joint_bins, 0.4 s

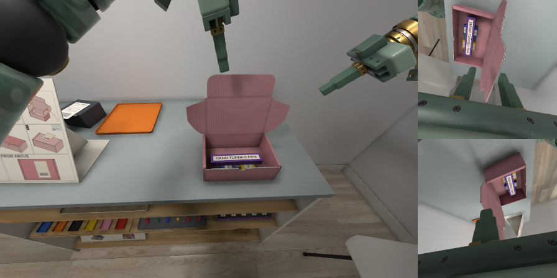R joints -27 133 40 76 -48 90 -100, 584 -279 243, 7 62 -78, -99 13 1, 0. L joints 130 4 -79 53 -114 127 -74, 582 -7 303, 2 -25 -97, 100 9 0, 41. Torso joints 192. Base. Head 3 44. Camera 216 5 407, 71 4 -70, 6 -100 0

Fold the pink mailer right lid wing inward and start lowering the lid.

73 171 144 58 135 168 56 0 129 128 128 129 128 128 129 95 128 128 128 128 128 128
